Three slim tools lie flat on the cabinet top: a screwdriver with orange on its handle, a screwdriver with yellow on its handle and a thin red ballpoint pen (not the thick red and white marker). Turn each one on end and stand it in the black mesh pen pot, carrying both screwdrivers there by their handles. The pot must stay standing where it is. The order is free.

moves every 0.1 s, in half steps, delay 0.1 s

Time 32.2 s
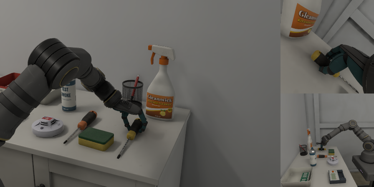C522 R501626485520597511594484470028t513518605i518558605m504558605e456554414

R498416501506494500500
R497392503514488498500
R497376503523480497500t500513497m500495499
R496378506531472496500
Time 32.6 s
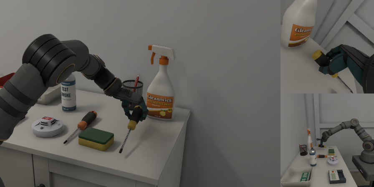C522 R501612485520596518595485474028t513518605i518558605m504558605e452548408

R494386507535468496500e444446424
R491398510538466497500
R492406512540466496500
R490410517540464496500
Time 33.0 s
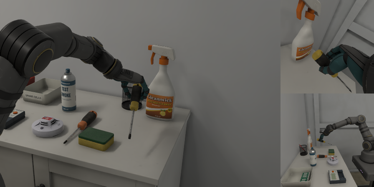C522 R500595487516591539598487488028t513518604i518558605m504558606e443540396

R490412522540464496500
R486414530540464496500
R484418535540466496500
R480422541542466496500
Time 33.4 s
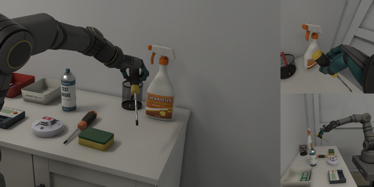C522 R497582492509580559599486504028t513518604i518558605m504558606e438537389

R478428546542466496500
R475434554542464496500
R473442561542464496500
R472454562539466495500e497498519
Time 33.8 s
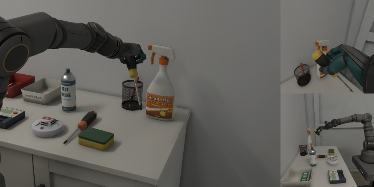C522 R493571500498565576596481519028t512518604i518558605m504558606e439538387

R471466560533470497500e521508515
R470474558532472498500e564530502
R470480562532470498500e617568490
R467482570536468498500
